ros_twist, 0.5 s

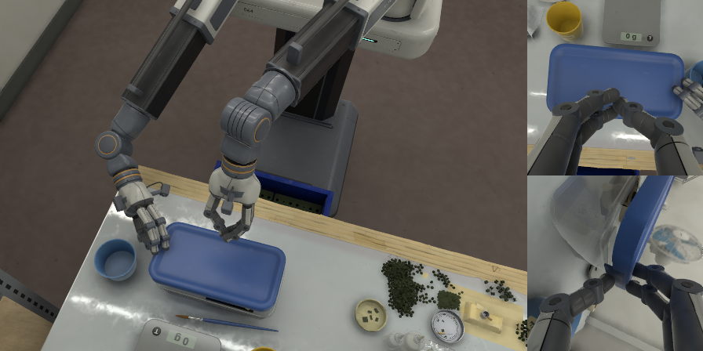R 763 -187 85, 72 65 -24, -8 42 90, 13, tips 0 -9 143, 12 24 147, -12 19 147. L 723 -40 195, 45 0 -89, 2 -100 1, 0, tips 0 6 145, 12 -3 146, -12 -3 146. Camera 1039 67 1039, -47 -7 -88, -27 96 6

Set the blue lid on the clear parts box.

right_twist: {linear: {x: 0.012, y: 0.012, z: -0.026}, angular: {x: 0.00, y: 0.00, z: 0.00}}
right_gripper: {position: 0.000}
right_thumb: {thumb_x: 0.000, thumb_y: 0.000, thumb_z: 0.000}
right_index: {index_x: 0.000, index_y: 0.000, index_z: 0.000}
right_middle: {middle_x: 0.000, middle_y: 0.000, middle_z: 0.000}
left_twist: {linear: {x: 0.000, y: 0.000, z: 0.000}, angular: {x: 0.00, y: 0.00, z: 0.00}}
left_gripper: {position: 0.000}
left_thumb: {thumb_x: 0.000, thumb_y: 0.000, thumb_z: 0.000}
left_index: {index_x: 0.000, index_y: 0.000, index_z: 0.000}
left_middle: {middle_x: 0.000, middle_y: 0.000, middle_z: 0.000}
